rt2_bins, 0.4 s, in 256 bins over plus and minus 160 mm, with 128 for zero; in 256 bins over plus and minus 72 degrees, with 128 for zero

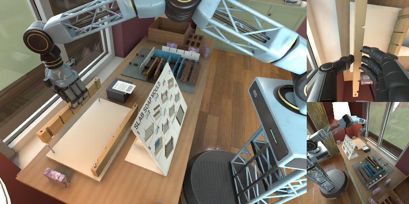R 927 23 179, -10 3 -99, -96 25 11, 16, tips 0 -21 175, 30 18 177, 0 18 177, -30 18 178. Base. Camera 549 500 726, 4 -70 -72, -99 -12 6

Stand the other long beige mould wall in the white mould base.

0 132 132 126 128 128 128 253 128 128 128 128 128 128 128 128 128 128 127 127 128 128 128
